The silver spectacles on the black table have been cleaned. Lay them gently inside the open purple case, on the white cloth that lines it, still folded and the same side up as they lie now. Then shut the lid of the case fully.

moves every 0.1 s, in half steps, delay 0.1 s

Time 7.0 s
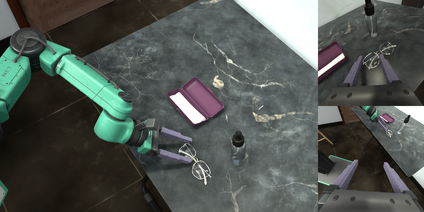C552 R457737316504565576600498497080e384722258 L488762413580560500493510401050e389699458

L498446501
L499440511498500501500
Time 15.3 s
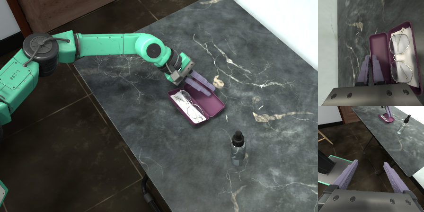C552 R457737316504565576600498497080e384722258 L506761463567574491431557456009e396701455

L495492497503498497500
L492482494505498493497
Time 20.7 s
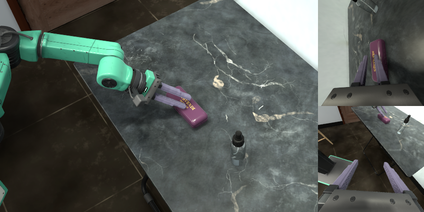C552 R457737316504565576600498497080e384722258 L488754448580560499444574463019e372698460

hold
hold
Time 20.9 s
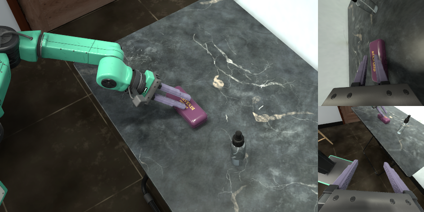C552 R457737316504564576600498496080e385722258 L488754448580560499444574463019e372698460

L500482500
L497460500
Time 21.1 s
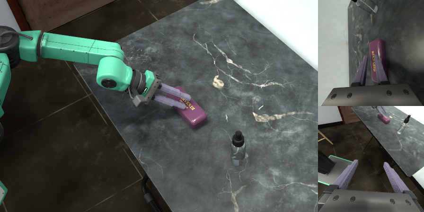C552 R457737316504565576600498496080e385722258 L488753448580560499444574463020e371698460

L483440498e472502500
L465430498e459504498
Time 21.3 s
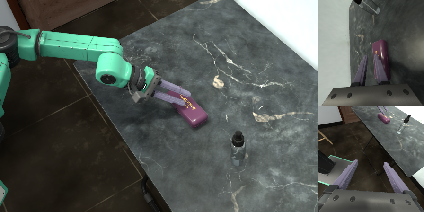C552 R457738316504565576600498497080e385722258 L487747448580560499444574463020e369698460

L450428500
L442434499
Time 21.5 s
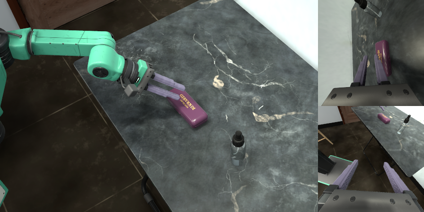C552 R457737316504564576600498497080e385722258 L482739448580560499444574463020e362698460

L448446499
L460460499
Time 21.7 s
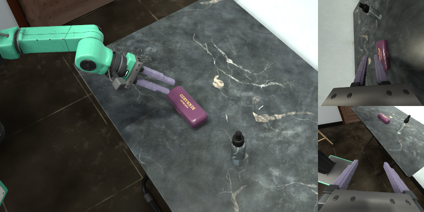C552 R457737316504564576600498497080e385722258 L476733448580560499444574463020e356697458

L479478499
hold
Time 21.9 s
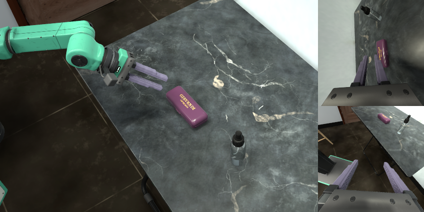C552 R457737316504564576600498497080e385722258 L473731448580560499444574463020e354697458

hold
L499498498
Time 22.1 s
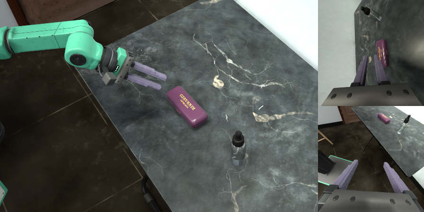C552 R457737316504565576600498497080e385722258 L473731448580560499444574463020e354697458

hold
hold
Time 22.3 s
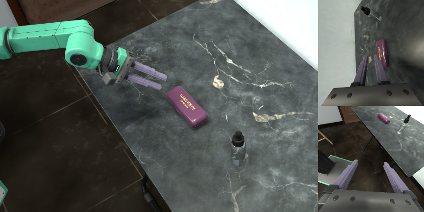C552 R457737316504565576600498497080e385722258 L473731448580560499444574463020e354697458

hold
L497498500
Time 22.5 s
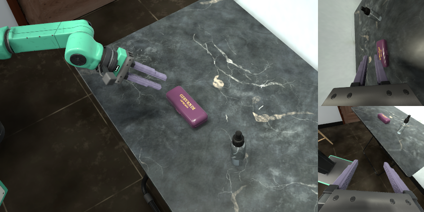C552 R457737316504565576600498497080e385722258 L473731448580560499444574463020e354697458

hold
hold
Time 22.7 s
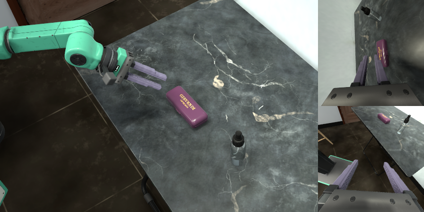C552 R457737316504565576600498497080e385722258 L473731448580560499444574463020e354697458

hold
hold
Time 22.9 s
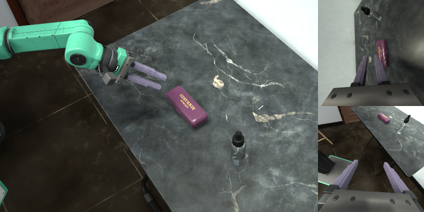C552 R457737316504565576600498496080e385722258 L473731448580560499444574463020e354697458

done
